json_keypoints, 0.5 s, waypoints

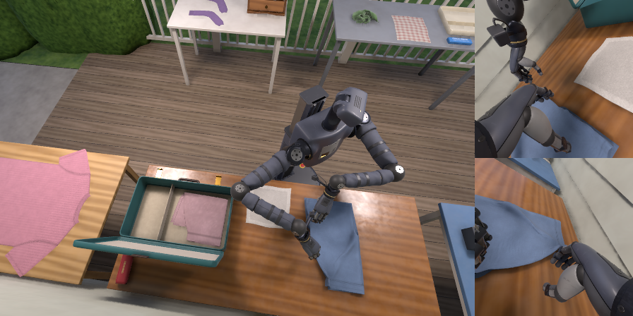R 476 -360 112, 1 0 -100, 94 35 1, 43, tips 15 18 124, 21 76 125, 4 75 125, -12 76 122, -28 78 109. L 341 -217 122, 1 0 -100, -51 86 0, 96, tips 15 10 123, 21 -104 125, 4 -105 125, -13 -106 122, -28 -104 103. Base. Camera 441 -757 1392, -41 23 -88, 49 87 0
{"right": {"points": [475.0, -360.1, 231.7, 446.4, -370.8, 111.5, 505.0, -349.0, 111.8], "thumb": [14.8, 18.0, 123.9], "index": [20.9, 75.6, 125.1], "middle": [4.0, 75.4, 125.3], "ring": [-12.3, 76.3, 121.6], "little": [-27.6, 78.2, 109.3]}, "left": {"points": [339.8, -217.0, 242.2, 310.8, -167.0, 122.1, 370.5, -266.5, 122.3], "thumb": [15.0, 10.4, 123.1], "index": [21.0, -103.8, 124.7], "middle": [3.8, -105.3, 125.1], "ring": [-12.6, -105.8, 121.9], "little": [-28.0, -103.6, 102.7]}, "base": [0.0, 0.0, 0.000]}

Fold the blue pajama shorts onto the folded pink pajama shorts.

{"right": {"points": [471.8, -357.0, 232.5, 434.4, -366.7, 112.3, 510.3, -346.7, 112.7], "thumb": [14.8, 9.8, 123.9], "index": [20.9, 83.7, 125.1], "middle": [4.0, 83.2, 125.3], "ring": [-12.3, 84.1, 121.5], "little": [-27.7, 86.0, 109.4]}, "left": {"points": [398.2, -169.3, 242.0, 376.1, -135.4, 121.4, 423.3, -205.7, 122.7], "thumb": [15.1, -8.2, 124.4], "index": [21.0, -87.3, 125.0], "middle": [3.9, -91.2, 125.1], "ring": [-12.6, -85.7, 121.8], "little": [-27.2, -86.8, 108.7]}}
